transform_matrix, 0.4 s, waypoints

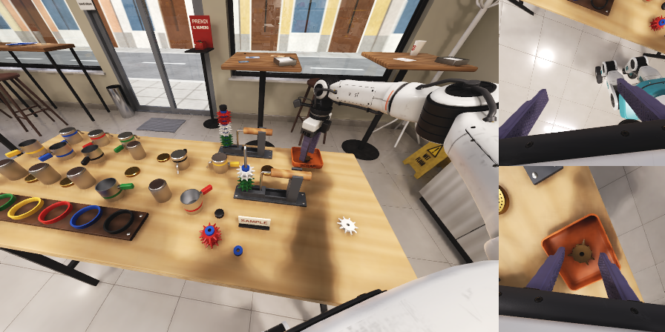R 585 -427 882, 0 0 -100, 47 -88 0, 62. L 255 360 1240, 0 0 -100, 0 -100 0, 128. Base. Head -19 42. Camera 149 -27 1309, 70 -24 -67, -32 -95 0
right matrix: 0.883 0.470 0.002 0.585 0.470 -0.883 0.002 -0.427 0.003 -0.001 -1.000 0.882; gripper: 0.062
left matrix: 1.000 0.001 0.001 0.255 0.001 -1.000 0.000 0.360 0.001 0.000 -1.000 1.240; gripper: 0.128
base: 0.000 0.000 0.000
head: -0.328 0.740

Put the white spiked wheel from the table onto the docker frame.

right matrix: 0.882 0.470 0.002 0.573 0.470 -0.882 0.002 -0.426 0.003 -0.001 -1.000 0.972
